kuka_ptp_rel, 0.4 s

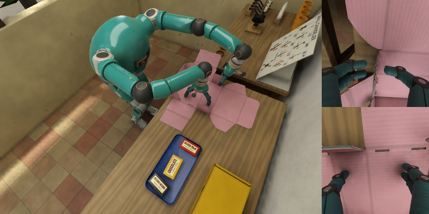R joints 122 46 -80 82 98 -88 -119, 575 -61 17, 0 0 -100, -100 -1 0, 121, tips 0 -70 145, 12 69 147, -12 68 146. L joints 125 33 -82 35 -77 103 -59, 646 121 34, -21 1 -98, 1 -100 -1, 34, tips 0 26 129, 12 -25 130, -12 -25 130. Torso joints 323. Base. Camera 715 -604 785, -32 43 -84, 85 52 -6

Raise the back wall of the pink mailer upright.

R: PTP_REL {A1 1.11, A2 0.07, A3 0.34, A4 0.37, A5 0.51, A6 -1.03, A7 6.05}
R: GRIP(120.7)
R: SET_thumb({thumb_x 0.0, thumb_y -0.9, thumb_z 0.2})
R: SET_index({index_x 0.0, index_y 1.1, index_z -0.2})
R: SET_middle({middle_x 0.0, middle_y 1.9, middle_z 0.5})
L: PTP_REL {A1 -0.10, A2 0.21, A3 0.03, A4 0.60, A5 0.03, A6 -0.17, A7 0.35}
L: GRIP(26.2)
L: SET_thumb({thumb_x 0.0, thumb_y -6.0, thumb_z -0.3})
L: SET_index({index_x 0.0, index_y 5.0, index_z 0.1})
L: SET_middle({middle_x 0.0, middle_y 4.9, middle_z -0.1})
